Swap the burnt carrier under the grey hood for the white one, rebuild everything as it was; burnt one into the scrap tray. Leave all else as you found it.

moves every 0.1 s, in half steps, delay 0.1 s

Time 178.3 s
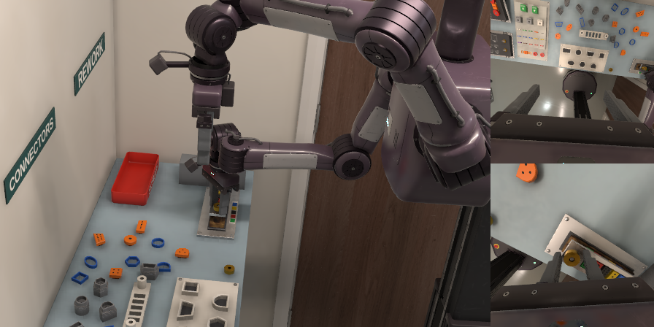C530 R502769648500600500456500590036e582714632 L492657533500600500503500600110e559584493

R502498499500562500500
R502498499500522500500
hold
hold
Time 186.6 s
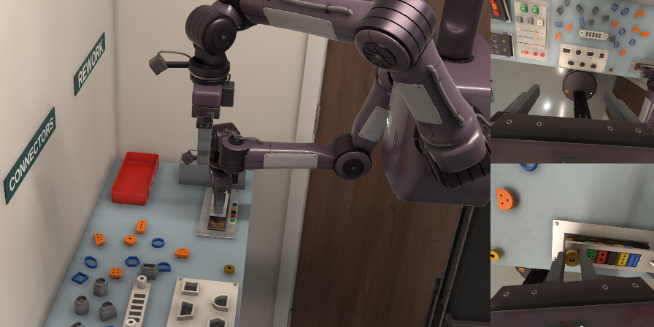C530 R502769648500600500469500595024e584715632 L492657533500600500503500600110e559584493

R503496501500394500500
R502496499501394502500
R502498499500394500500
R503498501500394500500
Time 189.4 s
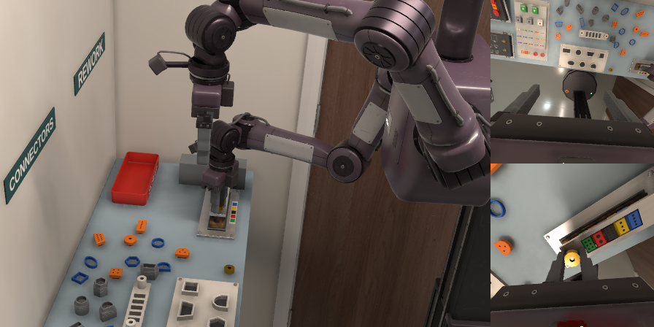C530 R502769648500600500542500591024e580714627 L492657533500600500503500600110e559584493

R502494499500404500500e489496505
R502496499500440500500
R502498499500480500500
R502498499
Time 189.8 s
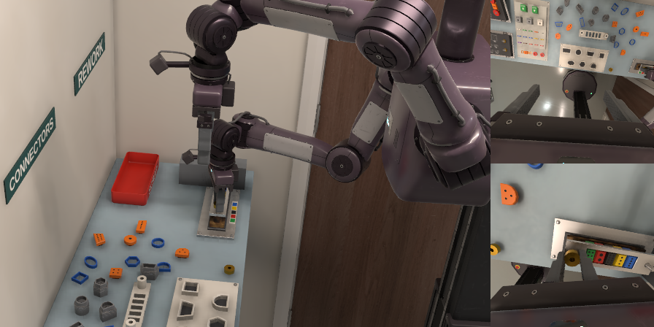C530 R502768648500600500478500598024e579713627 L492657533500600500503500600110e559584493

hold
hold
hold
hold
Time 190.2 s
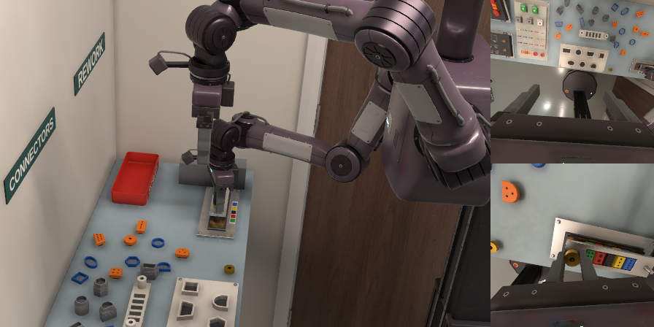C530 R502768648500600500478500597024e579713626 L492657533500600500503500600110e559584493

R504496498
hold
hold
R502494499501528502500
R502488499501558502500
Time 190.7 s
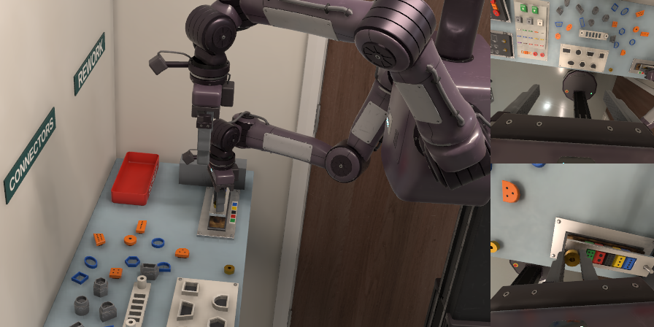C530 R502767648500600500478500597024e579713626 L492657533500600500503500600110e559584493

R503482497500570500500
R502480495500570500500
R499476478500566500500
R496474456500562500500
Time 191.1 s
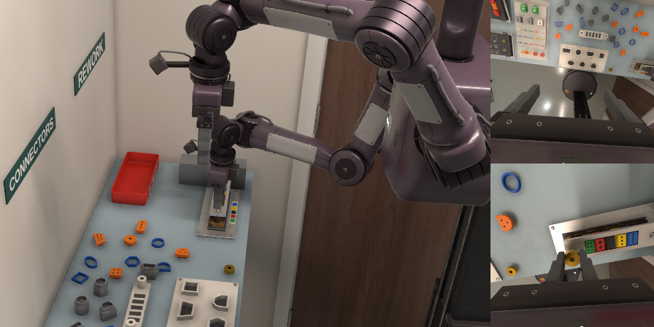C530 R502764647500600500526500596024e582714623 L492657533500600500503500600110e559584493

R493480427500560500500
R493490407500560500500
R490500402500560500500
R490510402500560500500
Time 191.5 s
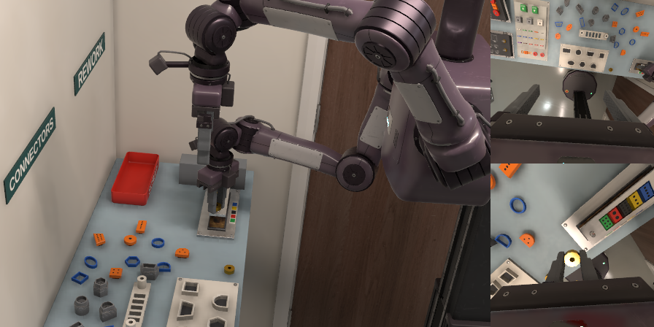C530 R500761633500600500568500574024e585715619 L492657533500600500503500600110e559584493

R490524406500560500500
R490534411498558501500
R493544433499548503500
R497552458499536503500
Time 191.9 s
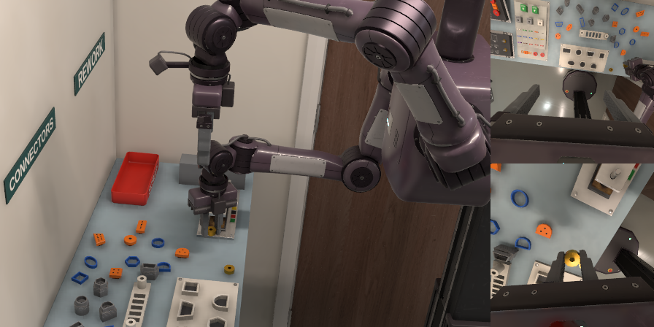C530 R497766612501600500593499536024e585715620 L492657532500600500503500600110e559584493

R500554480498520501500
R500552496
R503544501
R503534501
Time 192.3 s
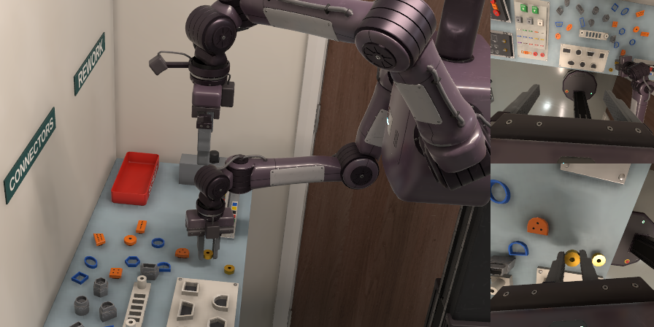C530 R497779606500600500598500520024e584715624 L492657532500600500503500600110e559584493

R500522500
R502512499
hold
hold
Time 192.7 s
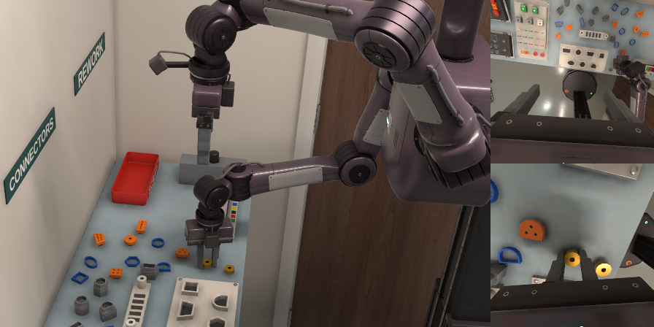C530 R496784606500600500598500520024e583715625 L492657533500600500503500600110e559584493

hold
hold
R501498502
R501500502
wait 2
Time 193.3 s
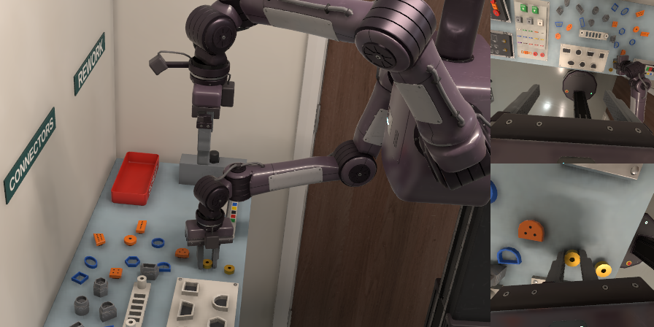C530 R497784606500600500598500520024e583715625 L492657533500600500503500600110e559584493

hold
R503498501500500500514
hold
hold
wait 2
